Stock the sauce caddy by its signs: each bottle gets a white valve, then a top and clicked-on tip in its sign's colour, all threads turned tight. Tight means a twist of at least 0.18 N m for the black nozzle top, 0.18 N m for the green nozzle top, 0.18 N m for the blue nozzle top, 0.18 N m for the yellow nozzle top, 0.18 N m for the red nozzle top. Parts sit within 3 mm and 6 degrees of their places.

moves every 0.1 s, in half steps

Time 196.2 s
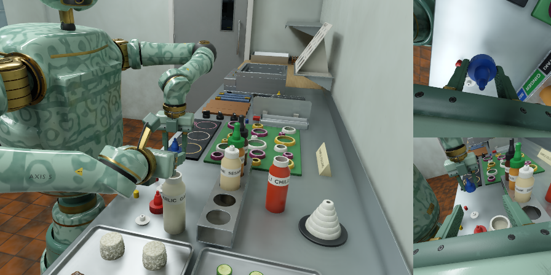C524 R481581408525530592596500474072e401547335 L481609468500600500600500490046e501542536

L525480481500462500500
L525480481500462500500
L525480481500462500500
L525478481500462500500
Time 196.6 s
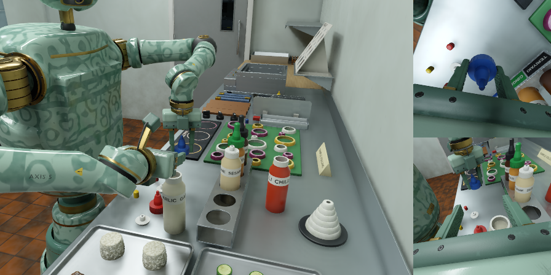C524 R481581408525530592596500474072e401547335 L487605463500600500598500519046e501537533

L527478479500462500500e499486486
Re503494500 L527478479500462500500
L525480481500462500500
L525480481499462498500
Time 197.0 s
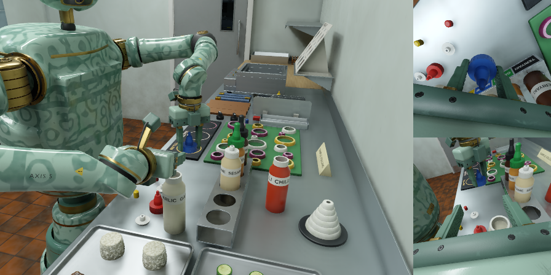C524 R481581408525530592596500474072e401546336 L493601459500600500589500545046e500533529

L525480481499462498500
L525480481500462500500
L525480481500462500500
L527480482500462500500
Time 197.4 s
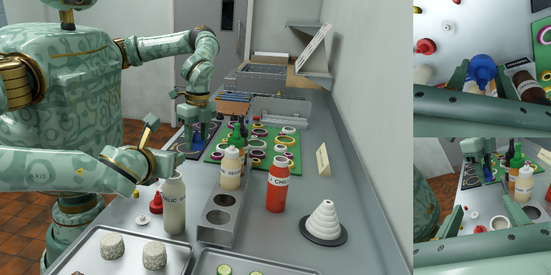C524 R481581408525530592596500474072e401546336 L498597455500600500573500568046e499528526

L525478481500462500500
L525478481500462500500
L525480481502462499500
L525480481500462500500
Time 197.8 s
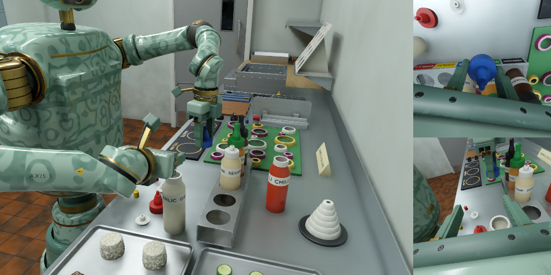C524 R481581408525530592596500474072e401546336 L504592451500600500551500586046e498524521

R504498502 L525480481500462500500
R522494509 L527480482499462498500
R543488517 L525480481500462500500
R566482527 L527478479500462500500
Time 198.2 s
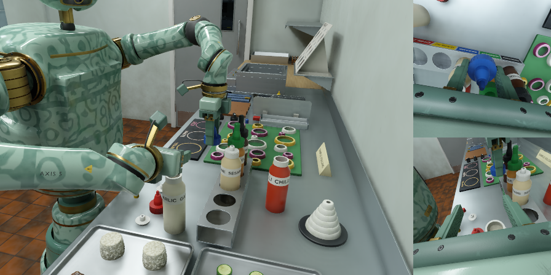C524 R485580410525530592596500474072e406546336 L509588447500600500525500597046e496521516

R583478532 L527480479500462500500
R591478536 L528480481499462498500
R592482538 L527478482499462498500
R590500535e585498538 L525478481500462500500
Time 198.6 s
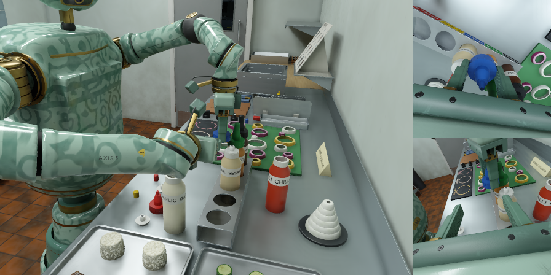C524 R504576417524531592597500474072e424545342 L515584442500600500497500600046e494518511

R583522532 L525480481500462500500
R565552526 L524480479500462500500
R543580517 L525480481500462500500e494512469
R522596509 L525484481502462499500e496522468
